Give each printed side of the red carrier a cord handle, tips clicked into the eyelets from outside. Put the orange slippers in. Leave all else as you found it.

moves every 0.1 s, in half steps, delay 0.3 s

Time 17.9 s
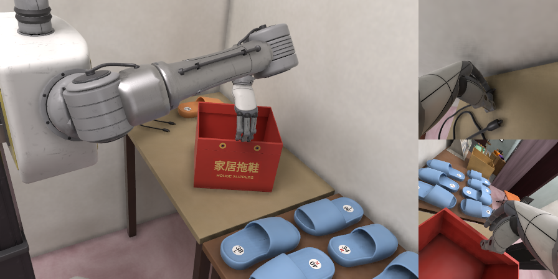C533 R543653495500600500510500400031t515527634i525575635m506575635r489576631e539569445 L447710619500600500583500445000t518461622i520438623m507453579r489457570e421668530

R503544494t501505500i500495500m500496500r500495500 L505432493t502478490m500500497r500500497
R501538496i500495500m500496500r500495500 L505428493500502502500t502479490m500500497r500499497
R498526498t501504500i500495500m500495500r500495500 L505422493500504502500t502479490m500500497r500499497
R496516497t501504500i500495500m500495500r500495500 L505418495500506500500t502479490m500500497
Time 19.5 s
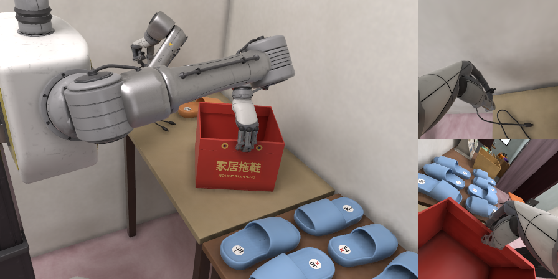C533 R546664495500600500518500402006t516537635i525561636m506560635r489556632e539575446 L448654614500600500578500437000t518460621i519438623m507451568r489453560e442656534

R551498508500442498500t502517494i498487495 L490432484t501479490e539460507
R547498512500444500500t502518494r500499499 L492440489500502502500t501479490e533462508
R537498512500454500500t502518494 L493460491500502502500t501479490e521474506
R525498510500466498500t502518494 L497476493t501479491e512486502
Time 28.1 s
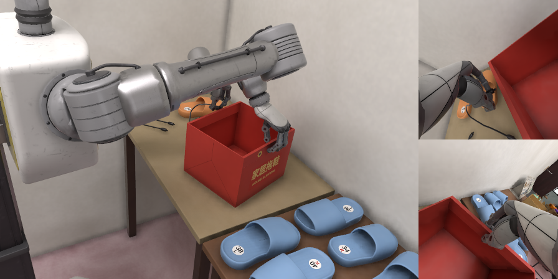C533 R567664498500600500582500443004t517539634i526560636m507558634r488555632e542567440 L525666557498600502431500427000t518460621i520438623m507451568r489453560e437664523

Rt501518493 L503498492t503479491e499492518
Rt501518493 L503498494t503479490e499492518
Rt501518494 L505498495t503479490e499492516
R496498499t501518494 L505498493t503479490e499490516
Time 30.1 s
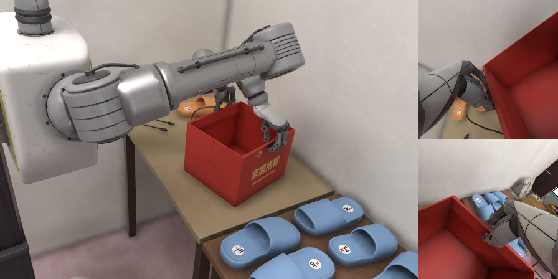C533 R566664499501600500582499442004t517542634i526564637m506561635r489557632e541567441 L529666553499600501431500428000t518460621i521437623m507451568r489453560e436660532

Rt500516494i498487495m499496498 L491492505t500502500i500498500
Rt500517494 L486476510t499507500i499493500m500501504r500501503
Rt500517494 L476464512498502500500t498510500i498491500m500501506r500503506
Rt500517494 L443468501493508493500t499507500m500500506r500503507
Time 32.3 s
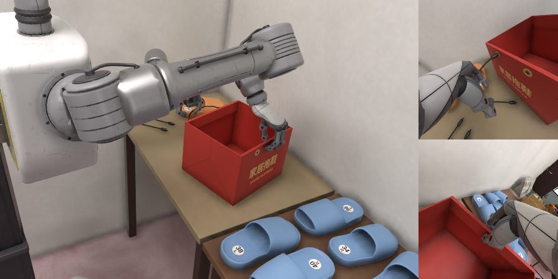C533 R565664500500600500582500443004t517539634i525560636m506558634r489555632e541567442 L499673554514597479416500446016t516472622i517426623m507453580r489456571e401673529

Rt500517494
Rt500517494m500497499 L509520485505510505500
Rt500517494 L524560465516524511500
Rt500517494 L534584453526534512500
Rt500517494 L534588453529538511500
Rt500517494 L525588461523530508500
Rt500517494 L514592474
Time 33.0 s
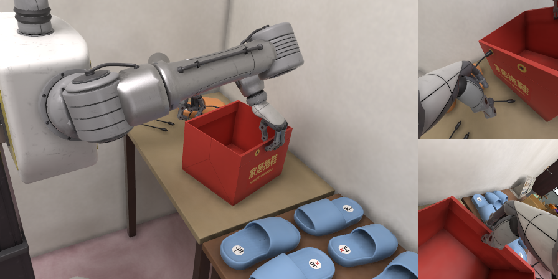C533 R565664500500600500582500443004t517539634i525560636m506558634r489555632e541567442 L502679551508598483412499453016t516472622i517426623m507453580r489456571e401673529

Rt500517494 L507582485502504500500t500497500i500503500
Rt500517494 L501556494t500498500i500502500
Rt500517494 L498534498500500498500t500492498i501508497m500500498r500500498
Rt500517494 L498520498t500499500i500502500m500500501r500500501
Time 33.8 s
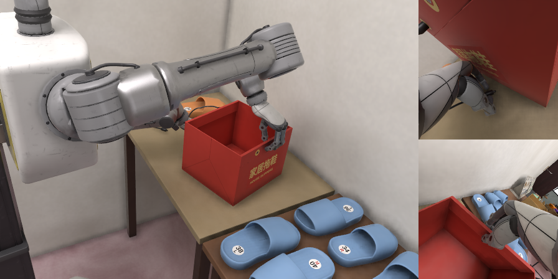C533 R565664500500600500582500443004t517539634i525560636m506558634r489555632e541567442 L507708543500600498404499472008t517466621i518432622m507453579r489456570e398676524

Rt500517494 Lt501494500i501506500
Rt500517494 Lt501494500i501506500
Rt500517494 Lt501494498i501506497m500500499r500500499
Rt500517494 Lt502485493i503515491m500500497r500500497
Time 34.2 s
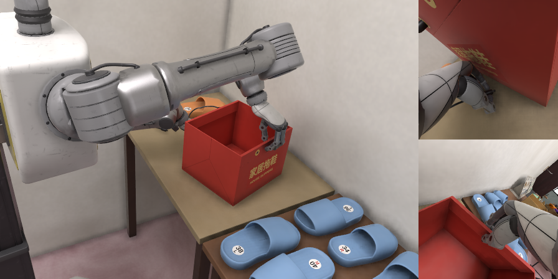C533 R565664500500600500582500443004t517539634i525560636m506558634r489555632e541567442 L507709543500600498404500472003t517463623i518435624m507453580r489456571e398676524

Rt500517494 L500500498t502477488i504522485m500500496
Rt500517494 L493488505498496500500t501484494i502515492m500500499r500500499
Rt500517494 L476452524490486496500t500497500i500503500m500500502r500500502
Rt500517494 L463416540485478493500t500501501i500499501
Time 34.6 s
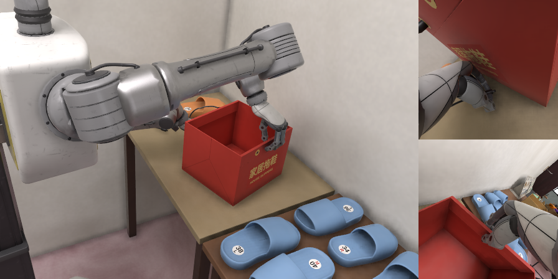C533 R565664500500600500582500443004t517539634i525560636m506558634r489555632e541567442 L507709543500600498404500472000t518461622i519437624m507453579r489456570e398676524

Rt500517494 L467396537483476493500t500502501i500498501m500500502
Rt500517494 L477388527481474493500
Rt500517494 L485392520483476493500t500501500i500499500
Rt500517494 L487408516487480494500t499504499i499496499
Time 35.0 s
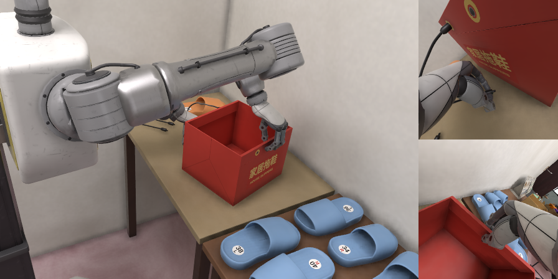C533 R565664500500600500582500443004t517539634i525560636m506558634r489555632e541567442 L503700548504600492407500463001t518461623i519436625m507453579r489456570e396676525

Rt500517494 L492438509493488495500t499507499i499494499
Rt500517494 L495466503496494497500t499509499i499492499
Rt500517494 L498484500498496500500t499506500i499495500
Rt500517494
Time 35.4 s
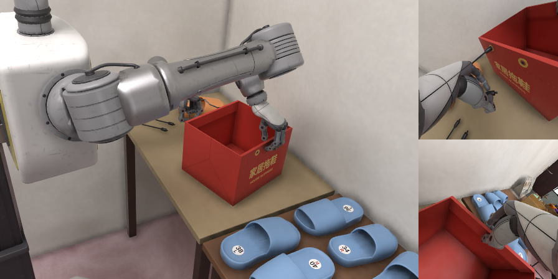C533 R565664500500600500582500443004t517539634i525560636m506558634r489555632e541567442 L499678553512597481415500448004t517464623i519434625m507453580r489456571e399674529

Rt500517494
Rt500517494
Rt500517494
Rt500517494
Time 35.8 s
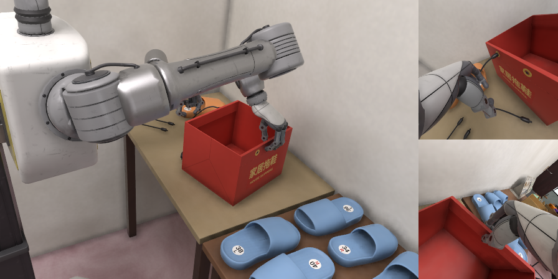C533 R565664500500600500582500443004t517539634i525560636m506558634r489555632e541567442 L499673553514597480417500445016t516472622i517426624m507453580r489456571e400673529

Rt500517494
Rt500517494
Rt500516494
Rt499516494
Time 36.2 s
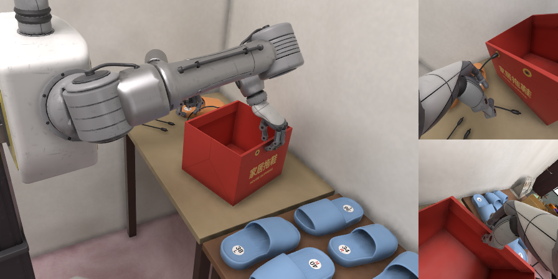C533 R565664500500600500582500443004t517539634i525560636m506558634r489555632e541567442 L499674553514597480417500445016t516472622i517426624m507453580r489456571e401673529

Rt500517494
Rt500517494 L499502496502504500500
Rt500517494 L502524478511520506500
Rt500517494 L503546458520538511500
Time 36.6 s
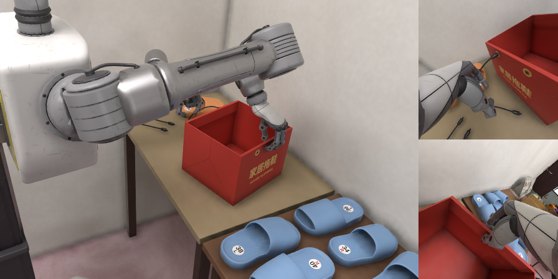C533 R565664500500600500582500443004t517539634i525560636m506558634r489555632e541567442 L499674553514597480417500445016t516472622i517426624m507453580r489456571e401673529

Rt500517494 L502556450526546512500
Rt500517494 L502556450529548509500
Rt500517494 L501554456529546507500
Rt500517494 L498556461528544505500
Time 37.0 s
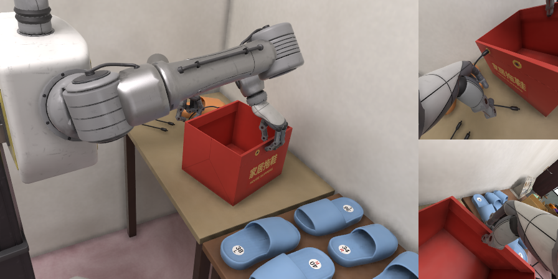C533 R565664500500600500582500443004t517539634i525560636m506558634r489555632e541567442 L499679549507599486409500458016t516472622i517426624m507453580r489456571e398673531

Rt500517494 L498574473518528501500
Rt500517494 L499588484506512499500t500498500i500503500
Rt500516494 L499572494i500503499
Rt500516494 L498546500t501492498i502508497m500500498r500500498
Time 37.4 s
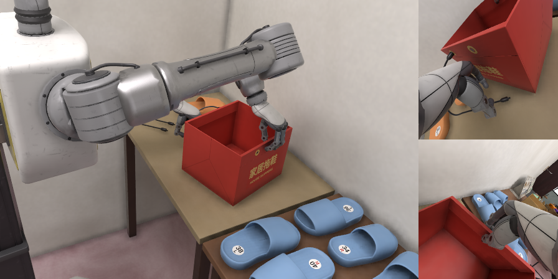C533 R565664500500600500582500443004t517539634i525560636m506558634r489555632e541567442 L499691541499600507400500491016t516472622i517426624m507453580r489456571e393672533

Rt500516494 L498524500t500497500i500503500m500500501r500500501
Rt500517495 L498514500t500496500i500504501r500500501
Rt500516495 Lt500497501i500503501
Rt500517495 Lt501496500i501505500
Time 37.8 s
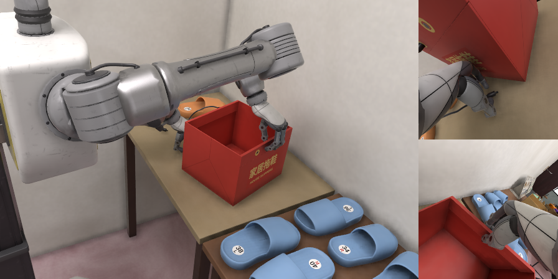C533 R565664500500600500582500443004t517539634i525560636m506558634r489555632e541568442 L499707540499599510400500496011t516469622i518430623m507453579r489456570e389674529

Rt500517494 Lt501495500i501505500
Rt500517494 Lt501495500i501505500
Rt500517494m500497498 Lt500497499i500504498
Rt500516494 Lt501489495i502512493m500500497r500500498
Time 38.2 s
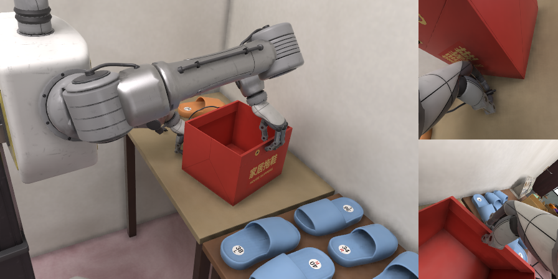C533 R565664500500600500582500443004t517539634i525560636m506558634r489555632e541568442 L499709540500600510400500496004t517464622i519435624m507453580r489456571e389674528

Rt500516494 Lt502480491i504520488r500500497
Rt500516495 Lt502477490i504521487m500500496r500500497
Rt500516495 Lt502477490m500500496r500500497
Rt500516495 L496480501t502478490i504521487r500500497
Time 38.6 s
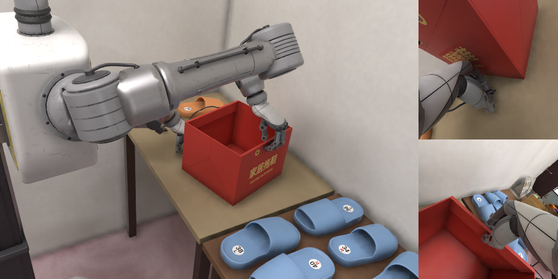C533 R565664500500600500582500443004t517539634i525560636m506558634r489555632e541568442 L499709540500600510400500496000t518462622i519438623m507453580r489456571e389674528

Rt500517495 L491456507500498502500t502478490m500500497r500500497
Rt500517495 L495440507492480501500t502478491m500500497r500500497
Rt500517495 L502432502480458497500t502478491m500500497r500499497
Rt500516494 L506426499473444493500t502478490m500500497r500499497
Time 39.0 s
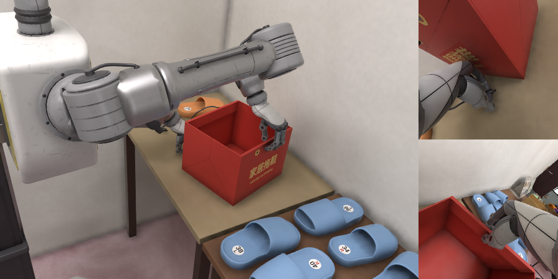C533 R565664500500600500582500443004t517539634i525560636m506558634r489555632e541568442 L499707540500600510400500496000t518461621i520438623m507453575r489456567e389674529

Rt500517494 L509420497471440491500t502478490m500500497
Rt500517494 L509418495474440488500t502478490m500499498r500499498
Rt500517495m500497499 L509420495476440486500t502478490m500499498
Rt500517494 L507426495480448487500t502478490m500499499r500499499e548502478
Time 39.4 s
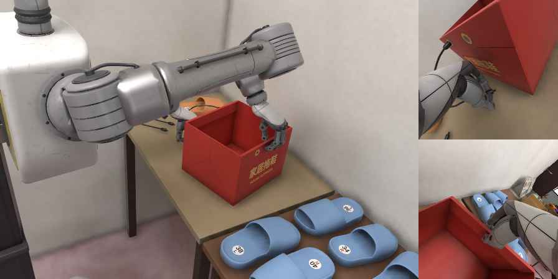C533 R565664500500600500582500443004t517539635i525560636m506558634r489555632e541567442 L499693541501600497405501470000t518461622i520438623m507453571r489455563e393676525

Rt500517494 L507432493486460489500t502478490m500499499r500499499e537494506
Rt500517494 L508442491493476493500t502478490e537490512
Rt500516494r500496498 L510450489496490497500t502478490e533486522
Rt500516494 L508468491t502478490e522486526
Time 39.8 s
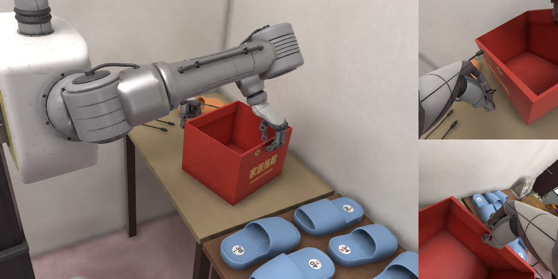C533 R565664500500600500582500443004t517539635i525560636m506558634r489555632e541568442 L501677540516597482425500433000t518461621i520438623m507452568r489454561e403678516

Rt500517494 L501486496t502478490
Rt500517495 Lt502478490
Rt500517495 L498498498t502478490
Rt500517494 Lt502478490
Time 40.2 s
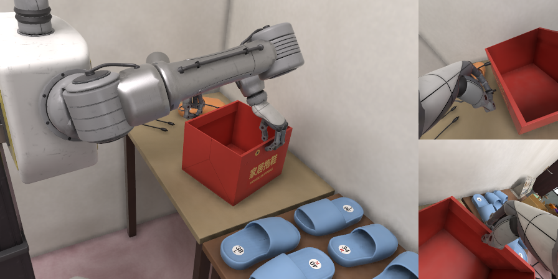C533 R565664500500600500582500443004t517539634i525560636m506558634r489555631e541567442 L503667538522596480433500425000t518461621i520438623m507451568r489454560e409676520

Rt500517494 L503500492502498500500t502478490
Rt500517494 L508498487t502478490
Rt500517494 L509498485502498500500t502478490
Rt500517494 L506500489t502478490
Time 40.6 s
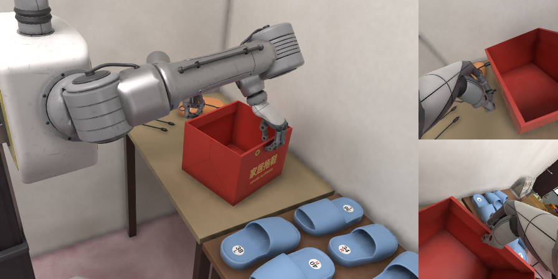C533 R565664500500600500582500443004t517539634i525560636m506558634r489555631e541567441 L503666538521596481433500425000t518460621i520438623m507451568r489454560e409676520

Rt500517494 L503500492t503478490
Rt500517494 L503498494t503478490
Rt500517494 L503498494t503478490e507496507
Rt500517494 L505498493t503478490e504494515
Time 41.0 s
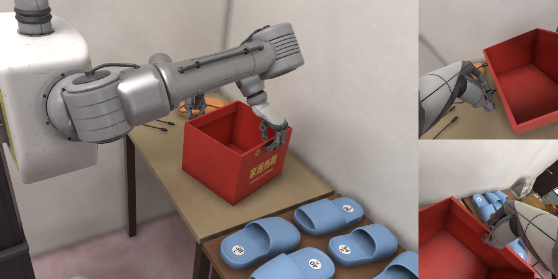C533 R565664500500600500582500443004t517539634i525560636m506558634r489555631e541567441 L505667536521596482434500425000t518460621i520438623m507451568r489454560e411676519

R496498499t500517494 L505498493500498500500t503478490e503492519
R494498501t500516494 L506498491t503478491e503492519
R491498505t500516494 L506498489500498500500t503478491e506494511
R489498506t500515495m500496498 L508498489500498500500t503478491
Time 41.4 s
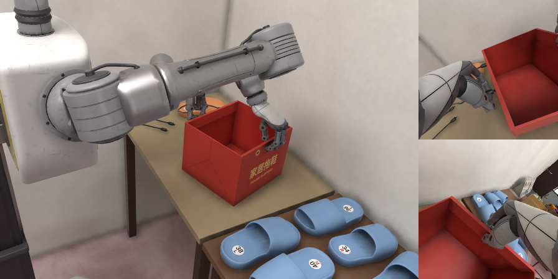C533 R565664500500600500582500443004t517539634i526561636m506558634r489555632e541567441 L506667535521596482434500425000t518461621i520438623m507451568r489454560e412675520

R487498506t499514495 L508498487t503478490i504521488
R487498508t499513495m500494497 L510498487t503478490
R487498508t499513496 L510498487t503478490i504520488
Rt499512496r500493497 Lt503477490
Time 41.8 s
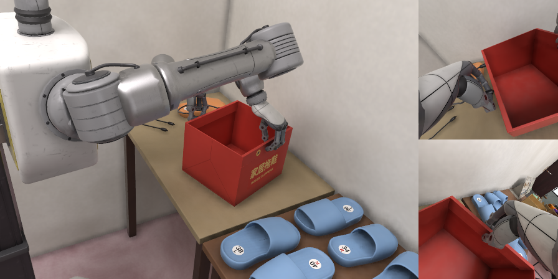C533 R565664500501600500582499443004t517541634i526562637m507560635r489557632e541568442 L507667534521596482436500423000t518461622i520439623m507451568r489454560e412674523

Rt499512496 Lt503478490
Rt499512496 Lt503478490
Rt499511496i497486495m499494497r500493497 Lt503480492i504518490
Rt500505498i499494498m500497499r500497499 L501498496t501491497i502509496
Rt500499500i501500500m501500500r500501500 L496498499t500501500i500501500
R489494504i500501500m500501500 L493500503i500499500
R492488501t500499500 L493500507
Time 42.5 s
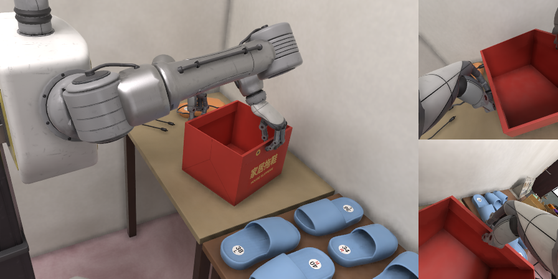C533 R565664501501600500582499443004t517542634i526563637m507561635r489558632e541568443 L508667533521596482436500423000t518461621i519439623m507451568r489454560e413674522

R494472499t500499500i499500500m499500500r500500499 L491498507t500499500i500499500
R496454497t500498500i500501500m500502500r500502500 L491494505t500501500i500498500
R491448490500514500500t499494500i500505499m500505500r500506500 L489480508t499505500i499493500m500501502r500501502
R479456482500532500500t498490500i499507499m500508500r500508499 L484464514t498510500i498489499m500501506r500501505
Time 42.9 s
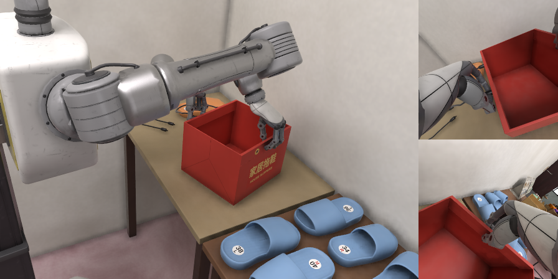C533 R563663501500600500582500443008t517540634i526565637m507563635r489559633e540567443 L507667534522596482436500423003t517464622i519437623m507451568r489454560e411675523

R464470474500550502500t498489500i499509499m500510500r500512499 L472458534500494500500t499507500i499492500m500502508r500503507
R451484468500566502500t499493500 L462460559502488502500m500501508r500502507
R440496468500574502500i500503499r500507500 L459480578503484505500m500500506r500501506
R434498471500574502500m499501500 L458508592503484505500e462490536
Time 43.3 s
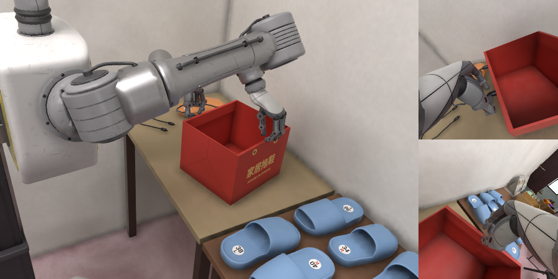C533 R561654500501600501575500434019t516534634i526570636m507568635r489565632e540562441 L504663537522596482436500423011t517469622i518430623m507452570r489455562e412674525

R429500476500574502500 L457528600503484505500e448492532
R424500483498576502500 L454532604503484505500r500500501e449494526
R422498495497576504500 L457534602504482503500m499500501e454494523
R422500505499576504500 L457536602504482503500
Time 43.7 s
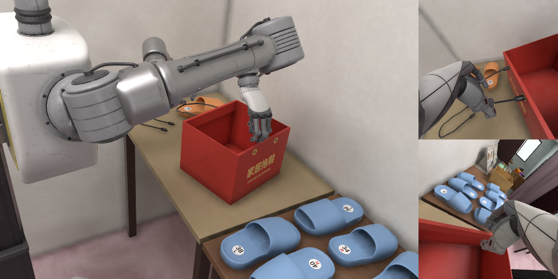C533 R549652493500600501533501406032t515527634i525575635m507575635r489575631e541564441 L496659553521597485444500417016t516472622i518426623m507453579r489457570e408671531

R426500516500574502500e501530504 L460540595503482505500
R429500525500574502500e499526508 L462546583503484505500
R434500534500576502500 L467556565504488503500
R438500542502576502500 L474562548
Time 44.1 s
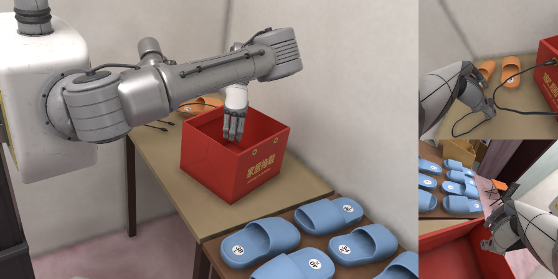C533 R533652493500600501478501402032t515527634i525575635m506575635r489575631e542570441 L487667576520597489455499411016t516472622i518426623m506453580r489457571e397670536

R447498552502576502500 L479570529502496500500
R454498557502576502500 L483580515
R463500563502576502500 L487586506
R472500568502574502500 L488586502502500498500
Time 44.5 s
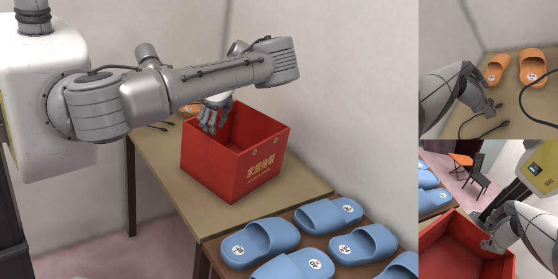C533 R519652500501600500430501429032t515527634i525575635m506575635r489575631e542574442 L480679592518598492462499407016t516472622i518426623m506453580r489457571e390670537

R484500570504574503500 L490562498
R494498572504576501500 L497528495
R506500572504576501500 L501504494
R515502571504576501500
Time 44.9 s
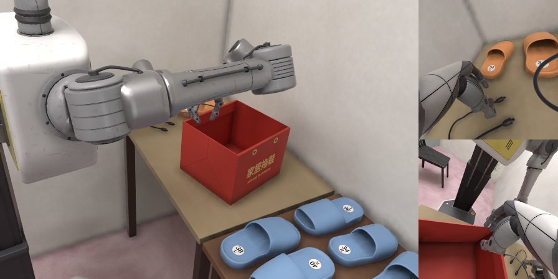C533 R511652514500600499403500476032t515527634i525575635m506575635r489575631e541579443 L476697595518598492463499407016t516472622i518426623m506453580r489457571e385673531

R523504569502576500500
R529504568502574500500
R525502547504554501500
R511500518
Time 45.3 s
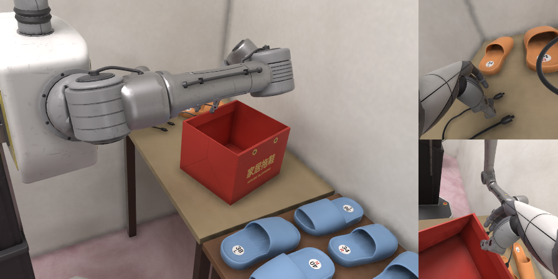C533 R512652530500600499405500532032t515527634i525575635m506575635r489575631e541580444 L476700595519598492463500407016t516472622i518426623m506453580r489457571e384674529

hold
hold
R499524494502504498500 L509514493
R499548494t500501500i500499500m500498500r500498500 L520532489500502500500t500499500i500501500
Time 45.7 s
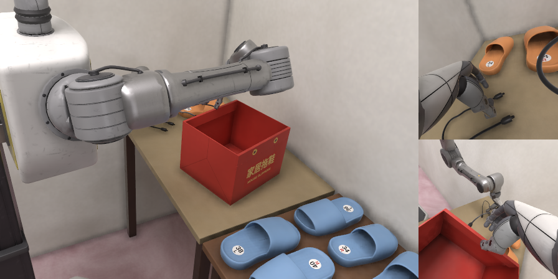C533 R516653541499600500423500564032t515527634i525575635m506575635r489575631e541580444 L476700595519598492463500407016t516472622i518426623m506453580r489457571e384674529

R501550494500502498500t501505500i500496500m500495500r500495500 L520538489
R501538496m500495500r500495500 L511532494t500496500i500505499m500500499r500500499
R499524496i500496500m500495500r500495500 L503522494502500500500t500500501i500501500m501500500r499500500e504500499
R498514498t500503500i500496500m500495500r500495500 L501512496t500497501i500503501r500500501
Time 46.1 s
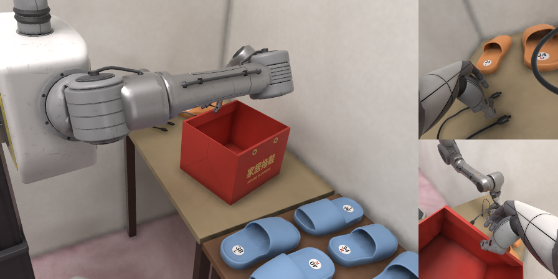C533 R516658540500600501424499565032t515527634i525575635m506574635r489575631e541583444 L478704594519598492462500407016t516472622i518426623m506453580r489457571e385674528

Rt500503500i500496500m500495500r500495500 Lt501496501i501504501m500500501r500500501
Rt500503500i500496500m500495499r500495500 Lt501495500
Rt501503500i500496500m500495499r500495500 Lt501495500i501505500
Rt501504500i500496500m500495500r500495500 Lt501495500i500505500
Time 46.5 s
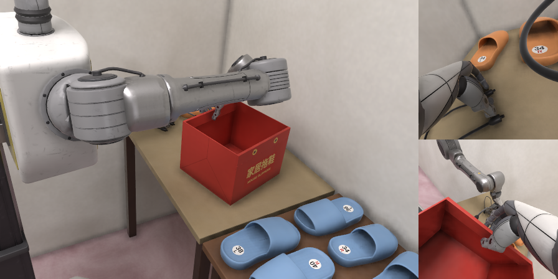C533 R517664540500600501424500566021t515532634i525570635m506567636r489568631e541587445 L480709593518598493462500407013t516470622i518429623m507453580r489457571e386675527

Ri500496500r500494500 Lt501495500i500505500
R499498496t501504500i500496500m500501500r499494500 Lt501495500i500505500
Rt501504500i500495500 Lt500496499i500503499r500500499
Rt500499500i500495500r500499499 Lt501488495i502512494m500500497r500500497
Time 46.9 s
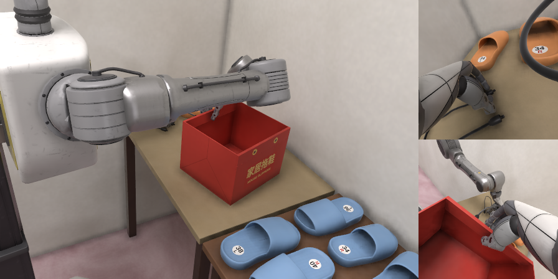C533 R517665540501600501424500566011t516536634i525565635m506561635r489562632e540587445 L480710593518598493462500407004t517464622i519435624m507453580r489457572e386675527

R499500496500498500500t500503499i499498499m500499500r500498499 Lt502480490i504520488
R492500485500488502500t501510497i498496498m500496499r500497499 L498488498t502478490i504522487m500500496r500500497
R486498473500474502500t502517494i498494497m500495498 L501476496t502480491i504519489m500500497r500500497
R479498458498458500500t502517494i499492497m500496498 L503468494t501485495i502514493m500500497r500500497
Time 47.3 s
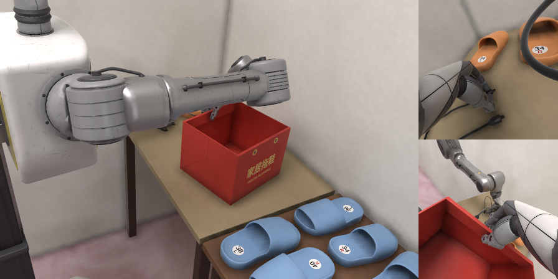C533 R517665540501600501424500565008t516537635i526561636m506562635r488558632e540587445 L480710593518598493462500407000t518461622i519437623m507453579r489457570e386675527

R475498445498444500500t501516494i499490496r501497499 L505466493t501491497i501509496m500500497r500500497
R478496438500438500500t501515495 L510466489500502500500t500490497m500500497r500499497
R484498435500438500500t501515495m500497499e498496502 L517466485500506502500t500490497m500500497r500499497
R491498434498438500500t501515495 L524462480500510502500t500490496m500500497r500499497
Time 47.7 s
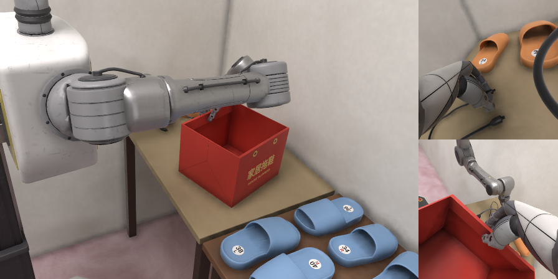C533 R514665535500600500414500550004t517540633i525562636m506559634r488556631e541588444 L480706593518598493462500407000t518460621i519438623m507453575r489456566e386675528

R497496433498438500500t501515495 L526460478500510500500t500490496m500500497r500499497
R505498434498438500500t501515495 L528460476500510500500t501490496m500499498
R513498433498436500500t501515495 L531458475500510502500t500490496m500499498r500499499
R519498436498436500500t501515495 L531458473500510502500t501490496m500499499r500499499
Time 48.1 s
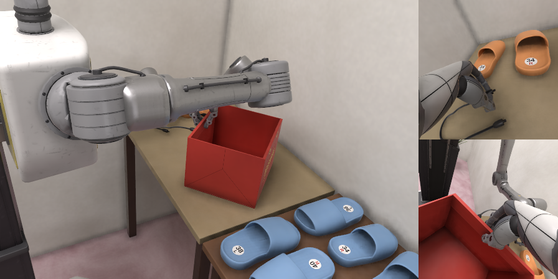C533 R510665522500600501400500507004t517540634i525562635m506559634r489555631e541587443 L483699590517598492459500409000t518461622i519438623m507453571r489455563e389673530

R525498437498436500500t501515495 L531458473500510500500t501490496m500499499
R532498440498438500500t501515495 L531458475500510500500t501490497
R538498443498438500500t501515495 L531458475500510502500e531492523
R543498448498438500500t501515495 L531458473500510502500
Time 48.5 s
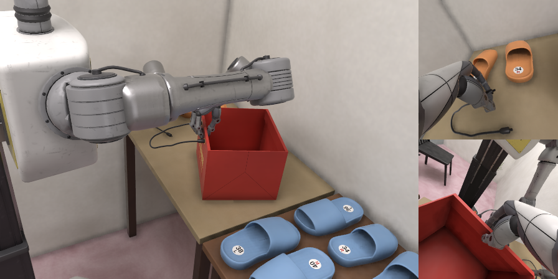C533 R513665508500600501408500462004t517540634i525562635m506559634r489555631e542585442 L490690585516598491452500412000t518461622i519438623m507452568r489454560e394672532

R548498453498436498500t501515495 L529458474500510500500t501489496i502511495
R555498460498436498500t501515495 L531458475502512500500t501490496i502510495
R558498465498436498500t501515495 L529462472502512502500t501490496
R559498471498438498500t501515495m500498499e495476505 L529464474500510500500t501490496i501510495
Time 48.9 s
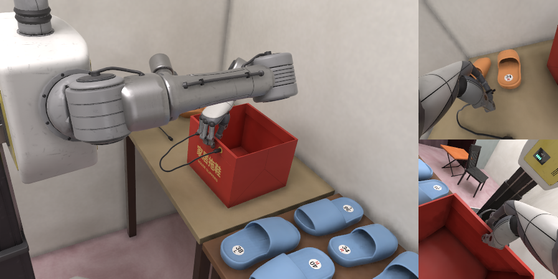C533 R521665497499600501434500424004t517540634i525562635m506559634r489555631e543582441 L496682580515598490446499416000t518461622i519438623m507451568r489454560e400670536

R562498478498438498500t501515495e492472509 L528466476500510500500t501490496
R563498486500438498500t501515495 L526470476500510502500
R566498493500436498500t501515495 L527472474500508502500
R565498499500436498500t501515495 L531474471500506500500
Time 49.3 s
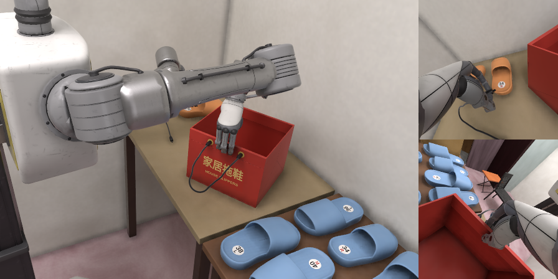C533 R533665490499600500475500403004t517540634i525562635m506559634r489555631e543577441 L503674575514599490439500421000t518461622i520438623m507451568r489454560e406668538

R564498506500438498500t501515495 L536476465
R562498514500438498500t500515495 L536482463
R562498520501436496500t500515495 L534490465
R558498528503436496500t500515495 L530496468
